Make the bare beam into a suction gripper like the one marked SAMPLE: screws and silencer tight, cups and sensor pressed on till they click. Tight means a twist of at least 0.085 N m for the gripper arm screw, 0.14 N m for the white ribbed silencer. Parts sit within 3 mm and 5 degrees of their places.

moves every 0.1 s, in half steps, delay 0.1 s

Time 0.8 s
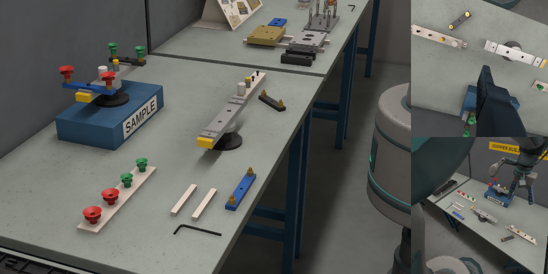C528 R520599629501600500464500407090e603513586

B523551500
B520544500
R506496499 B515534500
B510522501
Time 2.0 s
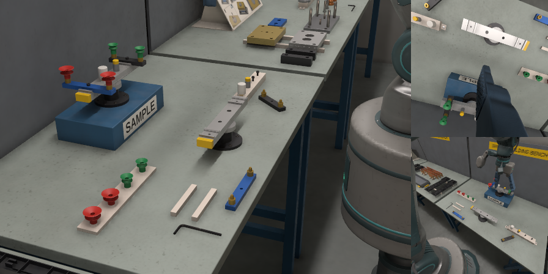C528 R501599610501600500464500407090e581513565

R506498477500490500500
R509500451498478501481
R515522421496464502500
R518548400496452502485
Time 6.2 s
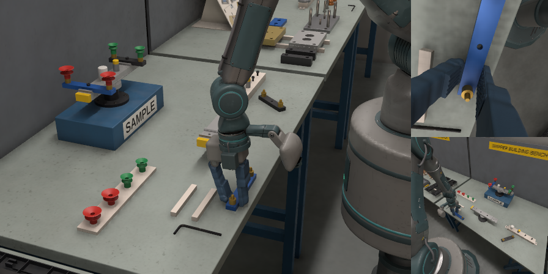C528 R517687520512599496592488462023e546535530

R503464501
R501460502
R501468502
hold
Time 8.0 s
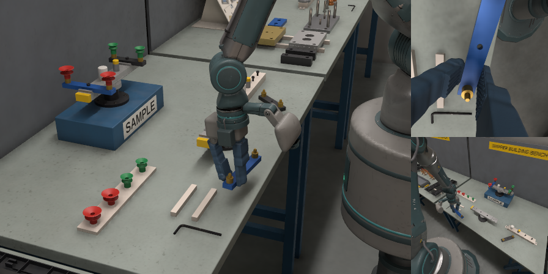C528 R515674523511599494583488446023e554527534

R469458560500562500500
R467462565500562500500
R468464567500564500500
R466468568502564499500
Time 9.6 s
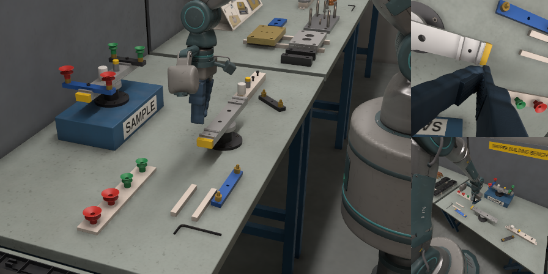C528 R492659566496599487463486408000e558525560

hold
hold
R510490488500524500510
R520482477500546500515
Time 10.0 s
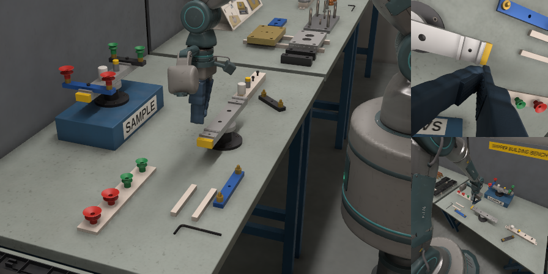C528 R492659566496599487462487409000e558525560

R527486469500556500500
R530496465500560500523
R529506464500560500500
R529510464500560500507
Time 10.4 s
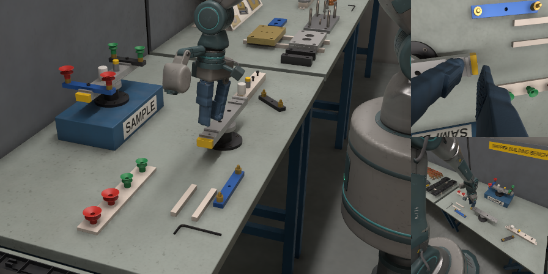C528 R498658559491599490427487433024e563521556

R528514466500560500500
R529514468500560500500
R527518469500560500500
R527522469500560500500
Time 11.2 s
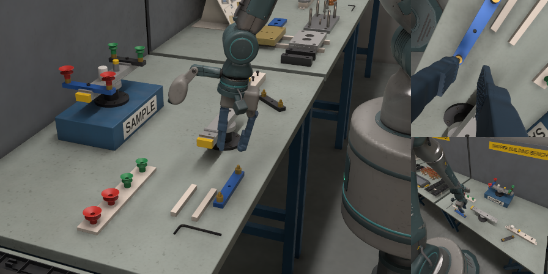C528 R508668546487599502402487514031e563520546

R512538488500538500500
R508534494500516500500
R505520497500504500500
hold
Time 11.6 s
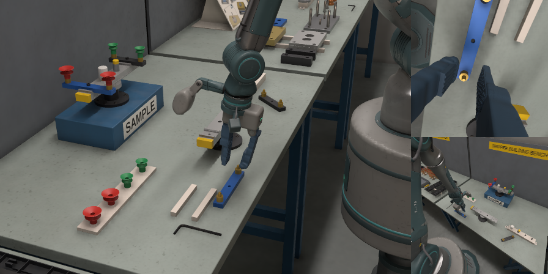C528 R510676544489599505408488537031e557524543

hold
hold
R504514503
R505530502
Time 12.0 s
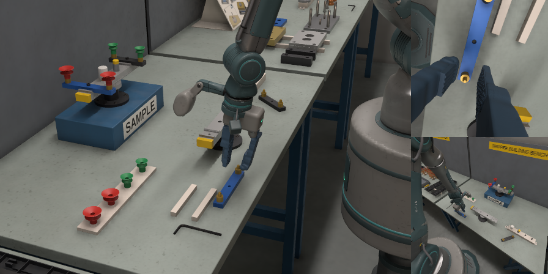C528 R510676543488599505408487537031e556525542

R505540502
R503540501
R503532501
R503522501500500500495
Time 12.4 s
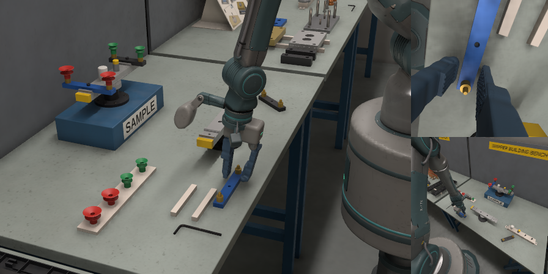C528 R511685544489599505408488537031e550530542

R504508500
R506502499
R504498500
hold
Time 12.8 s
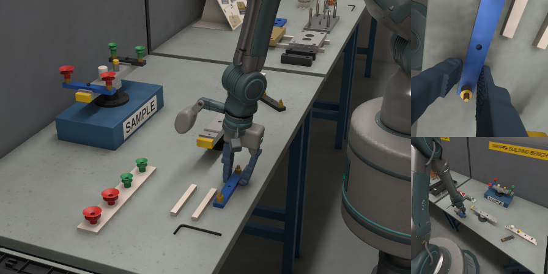C528 R511687543489599505408488536026e547532542

hold
R503498501500500500474
hold
hold
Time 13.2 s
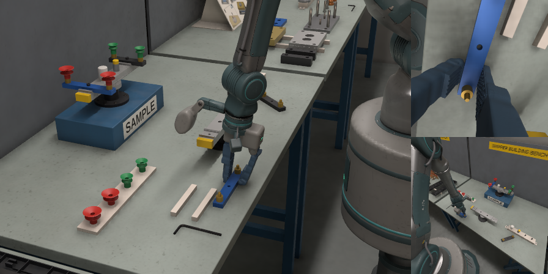C528 R511687544489599505408488537023e547532542

hold
R503490501
R504476500
R504464500
R505462502
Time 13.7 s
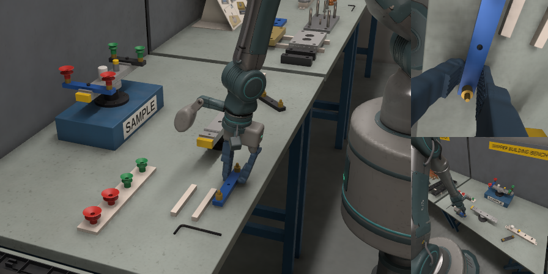C528 R511685544489599505408488536023e549531542

R503472501
R503486501
hold
R503496501
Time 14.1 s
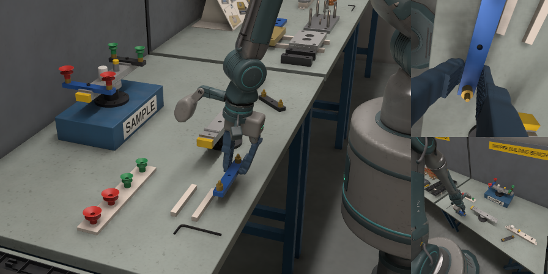C528 R511680544489599505408488536023e553527542

hold
hold
R501476502498478501500
R498454505498456501500
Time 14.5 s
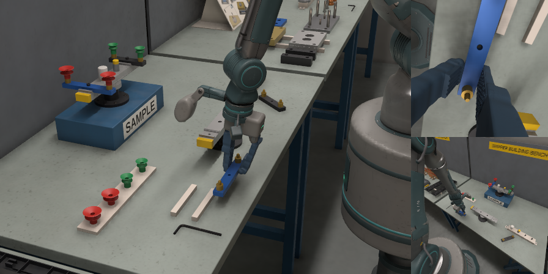C528 R511679544489599505407488535023e554527542

R495442509499444503500
R491442513501440502500
R484446521500438500500
R478450528500438500500
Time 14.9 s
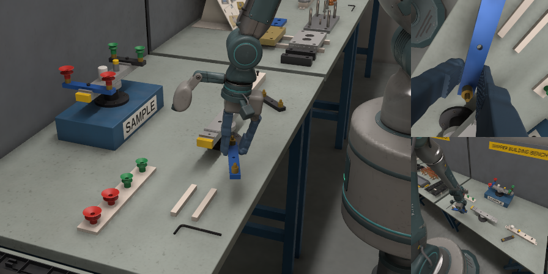C528 R509668546487599500401487494023e562521545

R474456533498438501500
R471460536498438501500
R468466540500438500500
R467474543501438502500
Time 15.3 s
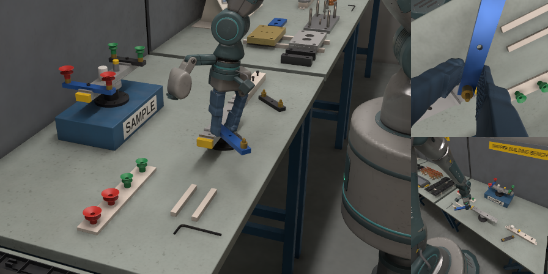C528 R503659553489599493414487451023e566518551

R468482544501438502500
R467490545500438500500
R467500545500440500500
R467512543500446500500
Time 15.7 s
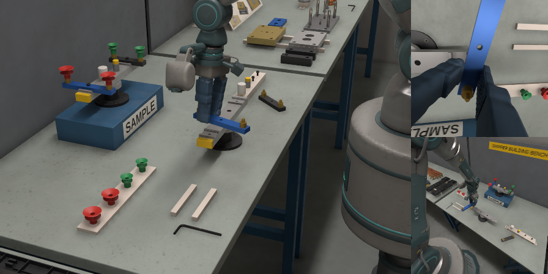C528 R495656562493599488445486418023e563521556

R477524531500466500500
R487528520
R497518508501498502500
R501504502
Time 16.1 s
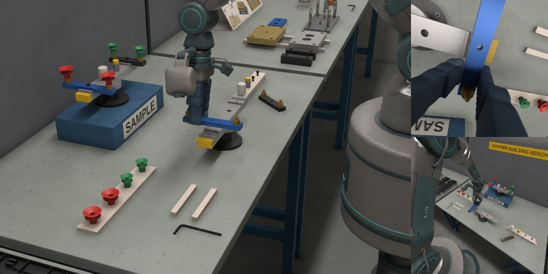C528 R491662568496599487463486408023e556526561

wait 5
R502498499
hold
hold
hold
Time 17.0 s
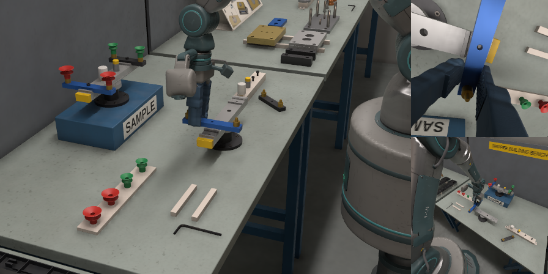C528 R490662568495599487463486408023e555527561

R498504501
R493512504
R493518504499502498500
R495518503
R499516503
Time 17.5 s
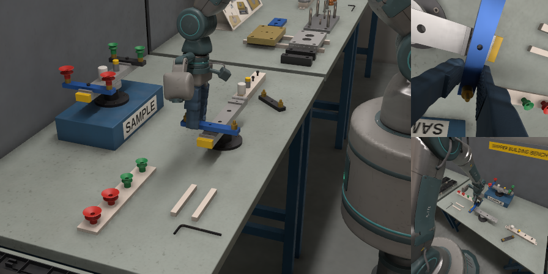C528 R489665569495599487463486408023e553529562

R503512501
R504506500
hold
R502498499
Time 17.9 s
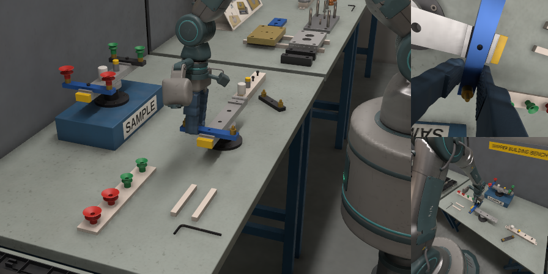C528 R489668569495599487462486408023e551531563

hold
R502498499501500502510
R502498499501500502508
hold
hold
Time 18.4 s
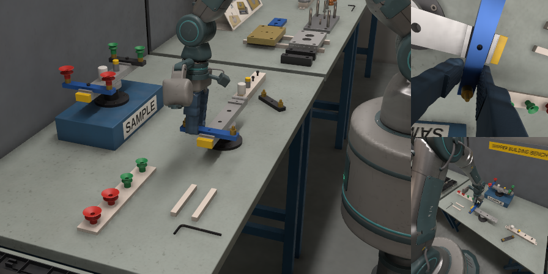C528 R489668569495599487463486408031e551531562

hold
R502496499
R501496497
hold
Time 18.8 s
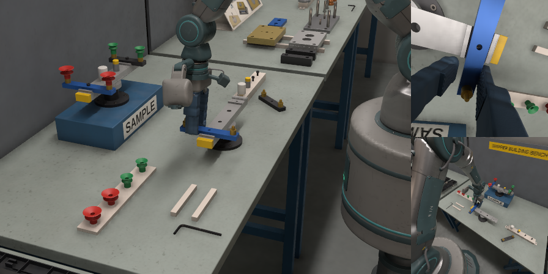C528 R489668569495599487463486408031e551531562

hold
hold
R502472499
R505448502
R520428519500508500500
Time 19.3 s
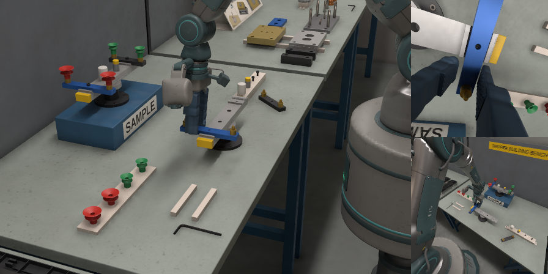C528 R488667569495599487463486408031e552530562

R537428544500516500500
R557448570500522500500
R574478588499524498500
R581500596499526498500
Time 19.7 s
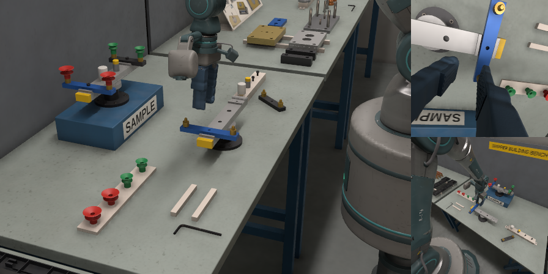C528 R495653577493599488454486412031e564522563

R581508598502526499500
R581514598504526498500
R581518596504526498500
R581524596501526497500
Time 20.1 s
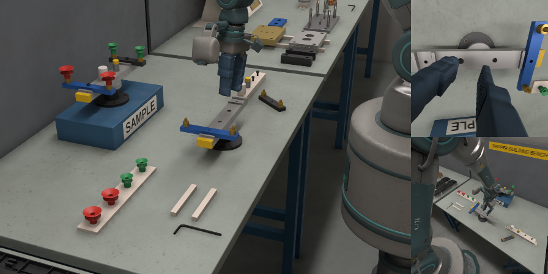C528 R512654597491599489438486423031e572519572

R581528596501526497500
R580532595504526498500
R579534593504528498500
R577538589504526498500
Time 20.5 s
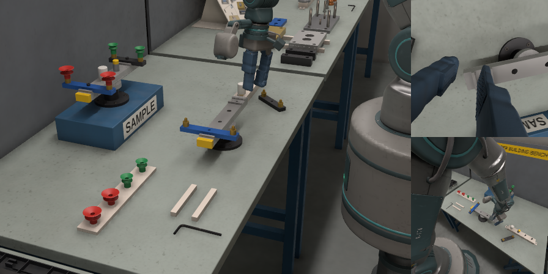C528 R529660618490599491424486436031e577521583

R573542586504524498500
R562544572502518499500
R548542557502510499500
R534538537
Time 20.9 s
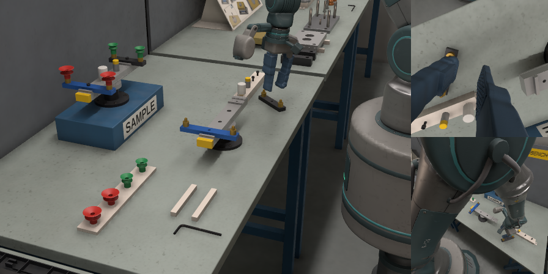C528 R544669635488599493414486450031e581526596

R520532523
R511520508
hold
hold
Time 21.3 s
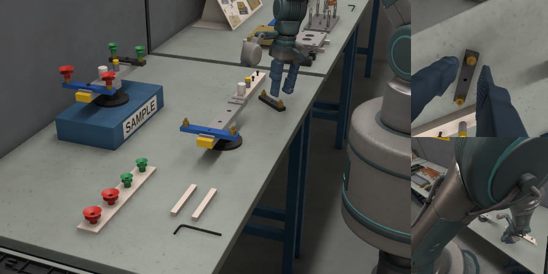C528 R548676641489599493414487451031e581530603

hold
hold
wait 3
R500496496
hold
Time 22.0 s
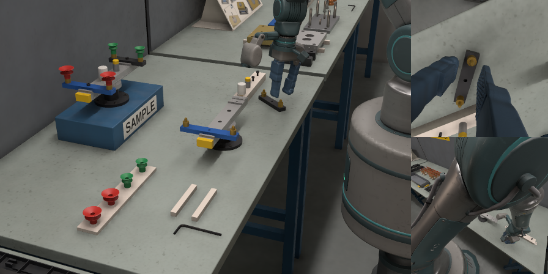C528 R549676641489599494414487451031e581530603

hold
hold
R502514495
R501530493
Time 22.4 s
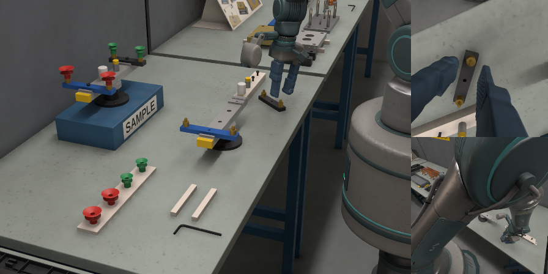C528 R548676641489599494414487451031e581530603

R502540495
R501540497
R503532496
R501520497500502500495
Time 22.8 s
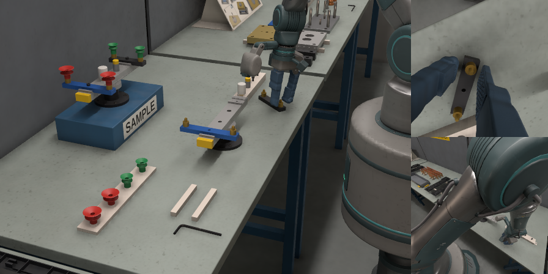C528 R548684640489599494414487451031e578535607

R504508498
hold
hold
hold
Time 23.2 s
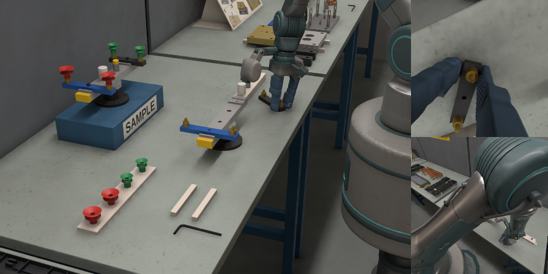C528 R549687641489599494413487452026e577537609

R501498497502500499474
hold
hold
hold
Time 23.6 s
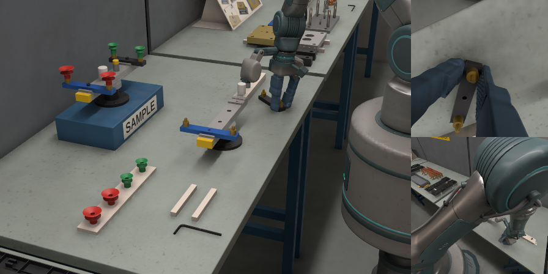C528 R549687640490599494413488452023e577537609

R502490499
R502474499
R501464497
R503462496
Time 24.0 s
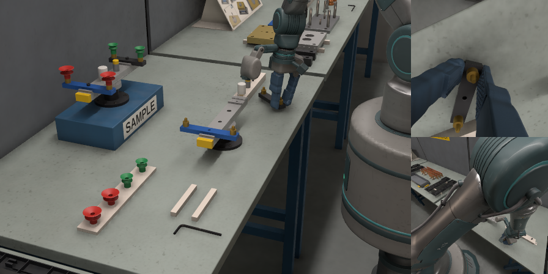C528 R549684641489599494413488452023e578536608

R501470497
hold
R499494498
hold
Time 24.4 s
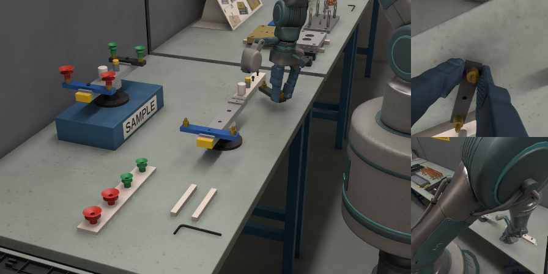C528 R549680641490599494413488452023e580532605

hold
R500472496501490502500
R493446490501480502500
R474424479500470500500
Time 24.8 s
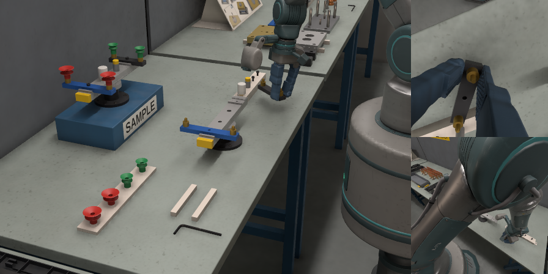C528 R548676640489599494416488448023e580531604

R451416464498460501500
R426424449498454501500
R412444438498454501500
R405468433498454501500
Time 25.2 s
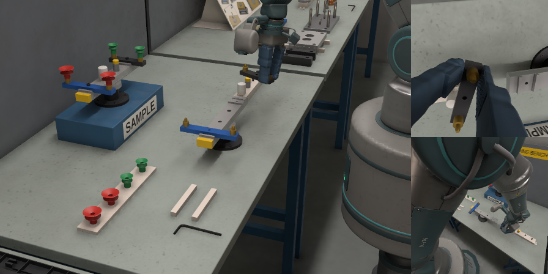C528 R537661632491599491435487425023e581524592

R404486431496456502500
R415502439496464502500
R432514451499472503500
R452522466499484503500
